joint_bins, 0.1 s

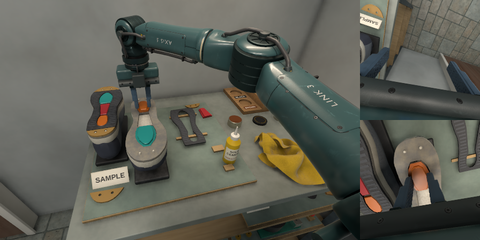R joints 100 9 -97 50 -79 92 48, 595 -75 166, 0 0 -100, -12 -99 0, 27. L joints -35 135 47 93 126 -90 34, 451 284 292, 0 0 -100, 0 100 0, 110. Torso joints 378. Base. Head -19 38. Camera 111 -29 468, 74 -26 -62, -33 -94 0

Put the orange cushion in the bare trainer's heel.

128 128 128 129 128 127 128 51 128 128 128 128 128 128 128 255 128 128 128 128 128 128
